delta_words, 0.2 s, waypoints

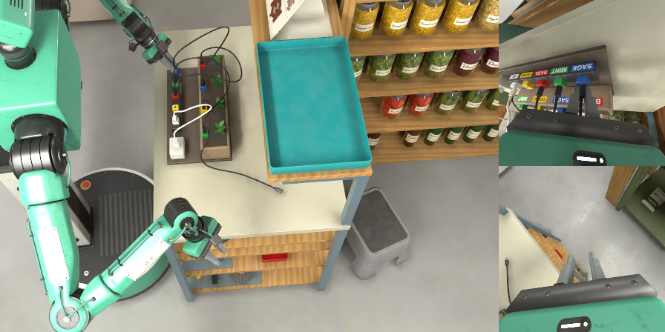R -104 1445 500, 41 89 -21, -44 -1 -90, 28. L -299 1573 1276, 59 75 -30, 44 2 90, 11. Base. Camera 1649, -1 88 48, 100 1 0

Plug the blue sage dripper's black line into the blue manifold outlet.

R right 0 tipaway 0 L up 3 away 1 tipaway 0 open 17 B500500500
